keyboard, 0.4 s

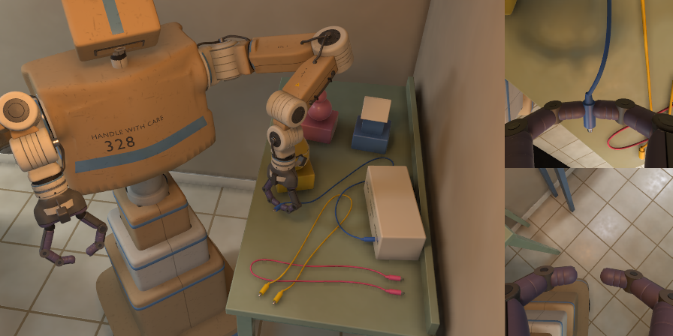R -351 793 588, 24 90 -38, -87 2 -49, 22, tips 0 -19 130, 0 19 130. L 54 998 898, -4 99 -13, 73 -6 -68, 5, tips 0 11 127, 0 -10 128. Base. Camera 1056, -1 68 73, 100 2 0

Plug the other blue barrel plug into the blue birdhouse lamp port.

R> d1 r1 w1 x1 L> d53 r59 w43 k11 q19 j9 x5
